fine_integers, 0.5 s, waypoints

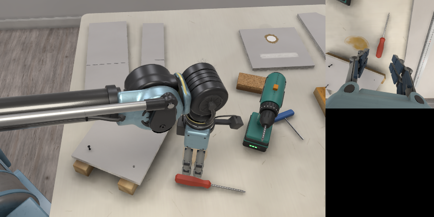R 605 515 141, 0 1 -100, 50 -87 0, 70. Camera 825 141 848, -42 48 -77, 75 66 0
60498,51495,14067,-30319,-8055,-94,6989

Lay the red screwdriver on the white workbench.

done
